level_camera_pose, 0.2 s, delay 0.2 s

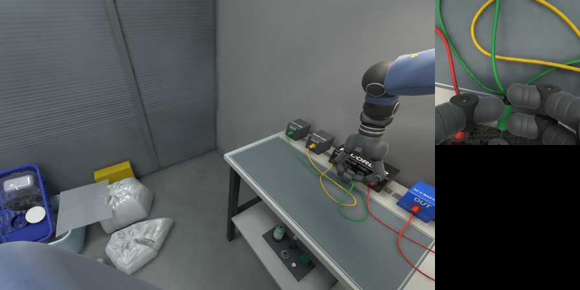R 477 493 445, 4 99 -17, -59 16 79, 1, tips 0 -14 159, 15 9 160, -15 10 160. Base. Camera 523, 0 61 79, 100 0 0
R619623361504599483441516579001t500500500i500500500m500500500 B500500500

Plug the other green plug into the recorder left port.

R622623362504599484441515579000t500521485i500483489m500481488
